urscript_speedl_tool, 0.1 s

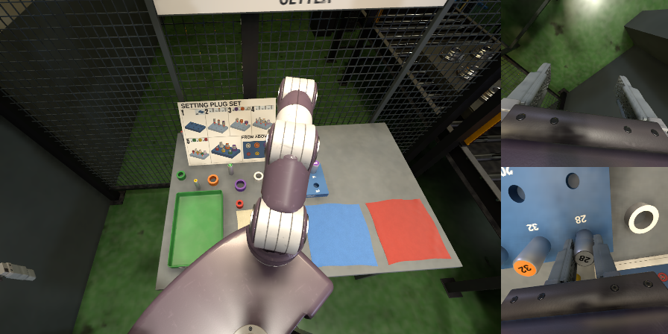R 132 840 533, 0 100 0, -100 0 -6, 28. L -620 644 40, 0 100 0, -73 0 -68, 94. Base. Head -43 57. Camera 906, 0 84 54, 100 0 0

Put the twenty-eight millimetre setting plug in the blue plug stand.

speedl(in_tool([0.004, 0.003, 0.009, -0.01, 0.02, 0.00]), a=5) # right
rq_move(77) # right
speedl(in_tool([0.000, 0.000, 0.000, 0.00, 0.00, 0.00]), a=5) # left
rq_move(0) # left
set_base([0.000, 0.000, 0.00])
set_head([0.00, 0.00])
